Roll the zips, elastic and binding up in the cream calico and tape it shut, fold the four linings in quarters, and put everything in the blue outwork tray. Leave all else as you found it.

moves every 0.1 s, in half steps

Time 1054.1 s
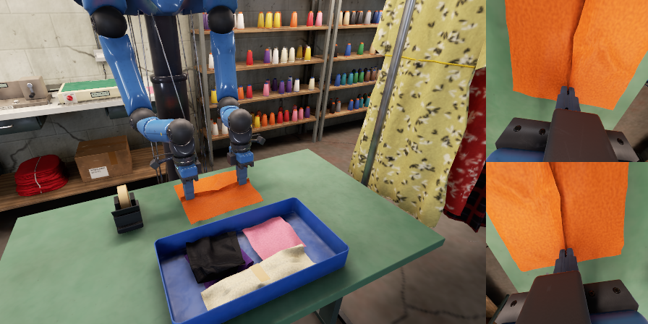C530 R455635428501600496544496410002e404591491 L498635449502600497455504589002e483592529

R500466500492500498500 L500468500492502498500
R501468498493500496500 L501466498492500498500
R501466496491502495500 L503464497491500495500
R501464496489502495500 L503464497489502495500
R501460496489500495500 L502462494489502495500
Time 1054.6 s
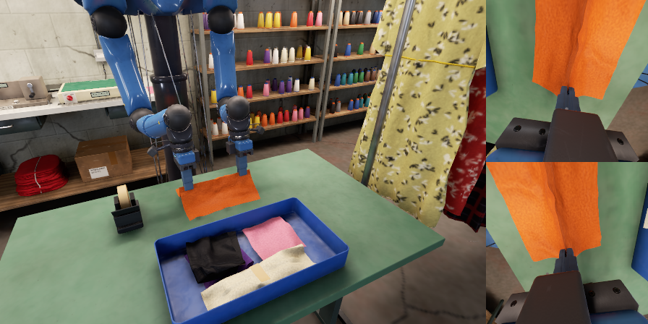C530 R455625428505599488543487411002e403592493 L499625449505599488457513589002e483593531

R502458494489500495500 L502458492489500495500
R504460493487502494500 L504458493487500494500
R505462491487502494500 L505462491487502494500
R505466491487500494500 L503468489487502494500
R505470491489500495500 L503470489490502493500
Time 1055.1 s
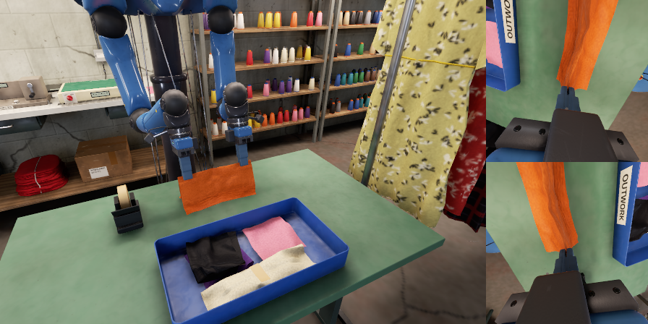C530 R456614426511597477541474413002e403593494 L500614446510597477459526587002e482593531

R505476489491502495500 L505474489491500495500
R506478487491500495500 L506478485491500495500
R509480484492500498500 L510482482493500496500
R510482480492500498500 L510482480492500498500
R511484476493500496500 L511482476492500498500
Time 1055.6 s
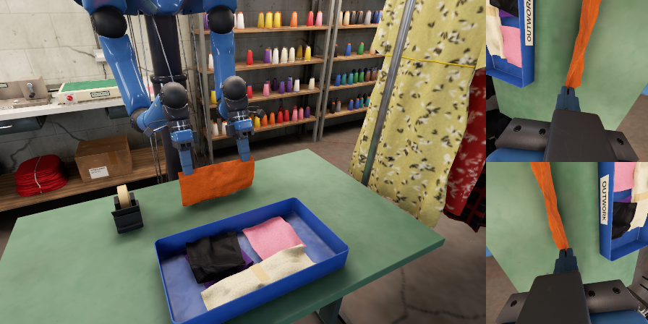C530 R458608422514594469540466415002e404592493 L502609442514594469460534585002e483592529

R512486474493500496500 L512484472493500496500
R513486470494500498500 L513486470493500496500
R514486469492500498500 L515488469492500498500
R514490467493500496500 L517490465492500498500
R516494467493500496500 L516494467495500496500
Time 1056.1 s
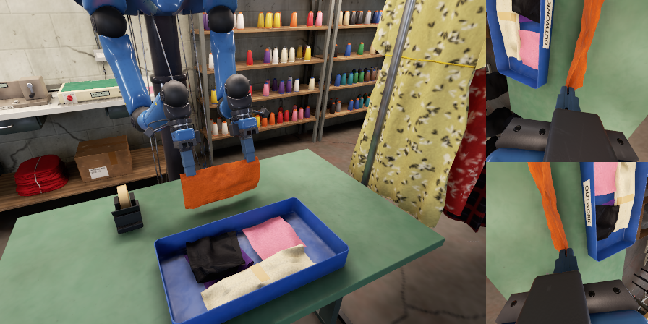C530 R462605413517591463539460417002e407589489 L506605434517591463461540583002e484590525

R510496480 L510496480
R502498494 L504498495498500499500
hold
hold
hold
